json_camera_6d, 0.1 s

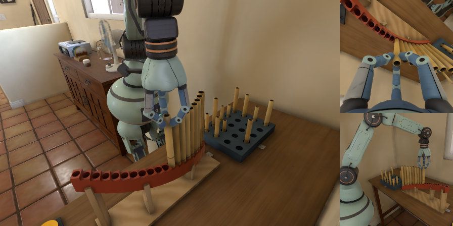R -7 16 442, 5 85 53, 73 -39 55, 11, tips 0 -13 146, 13 7 146, -12 7 146. Base. Camera 520, -7 -85 -52
{"arm": {"position": [-0.007, 0.016, 0.442], "rotation": [-0.677, -0.361, 0.642, 0.734, -0.393, 0.553], "gripper": 0.011, "thumb": [0.000, -0.013, 0.146], "index": [0.013, 0.007, 0.146], "middle": [-0.012, 0.007, 0.146]}, "base": [0.000, 0.000, 0.000]}

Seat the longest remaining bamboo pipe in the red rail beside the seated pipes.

{"arm": {"position": [-0.005, 0.025, 0.448], "rotation": [-0.677, -0.365, 0.639, 0.735, -0.389, 0.556], "gripper": 0.000, "thumb": [0.000, 0.002, 0.138], "index": [-0.009, -0.004, 0.132], "middle": [0.009, -0.002, 0.133]}, "base": [0.000, 0.000, 0.000]}
